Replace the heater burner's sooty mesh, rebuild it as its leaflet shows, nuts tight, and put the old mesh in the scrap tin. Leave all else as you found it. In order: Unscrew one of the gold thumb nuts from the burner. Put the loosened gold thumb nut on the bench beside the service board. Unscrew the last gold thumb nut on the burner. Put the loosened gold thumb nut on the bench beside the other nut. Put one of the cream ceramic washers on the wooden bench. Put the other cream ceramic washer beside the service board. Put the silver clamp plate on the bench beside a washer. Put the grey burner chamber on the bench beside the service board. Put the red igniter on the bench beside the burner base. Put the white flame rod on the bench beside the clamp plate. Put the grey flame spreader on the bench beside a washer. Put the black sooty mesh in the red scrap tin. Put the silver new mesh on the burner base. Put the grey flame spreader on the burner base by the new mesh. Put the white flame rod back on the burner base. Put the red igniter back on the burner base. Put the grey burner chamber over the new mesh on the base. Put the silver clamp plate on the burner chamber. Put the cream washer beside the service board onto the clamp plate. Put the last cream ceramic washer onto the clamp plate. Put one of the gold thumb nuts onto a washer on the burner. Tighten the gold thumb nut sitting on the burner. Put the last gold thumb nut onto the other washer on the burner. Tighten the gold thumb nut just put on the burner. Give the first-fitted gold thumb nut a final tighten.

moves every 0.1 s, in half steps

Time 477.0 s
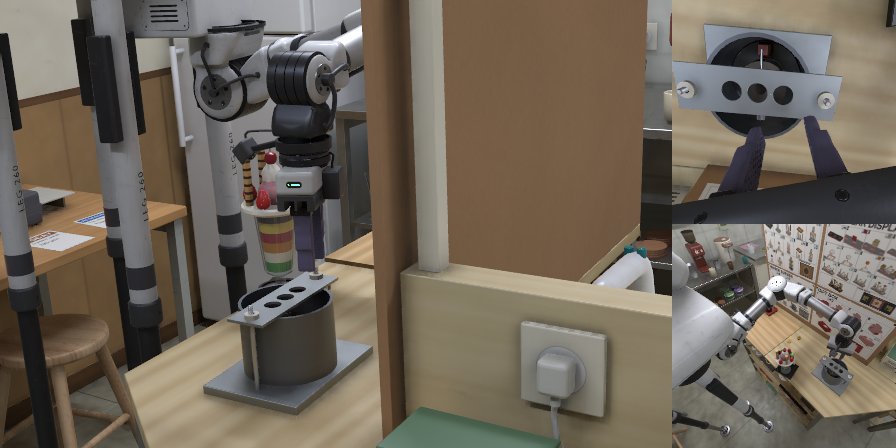C517 R491603539499600498521502598039e529537621

R572514582502482500500e551518588
R574516580502482500500
R572518580500484502500
R572522580500484500500
R571526578500484500500
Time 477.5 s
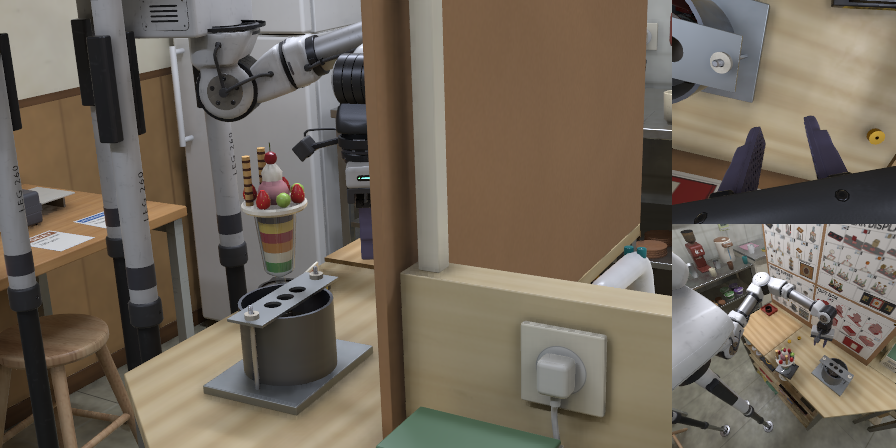C517 R512609563499600498505502600039e540539646

R571526578502484500500
R572526580502484502500
R572526580502484500500
R572528580502484500500
R569528579500486500500
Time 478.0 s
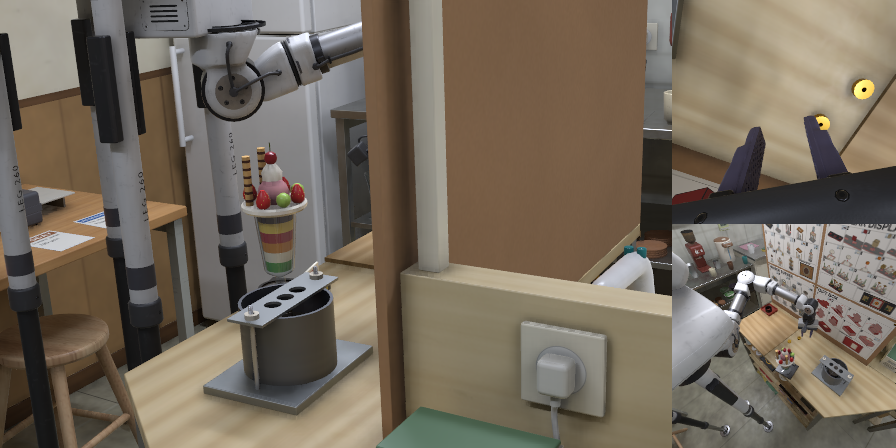C517 R530616583499600499490501600039e543541669

R564530574500486500500e498520578
R549544554500488500500
R529556533
R513558514502498500500
R503548504
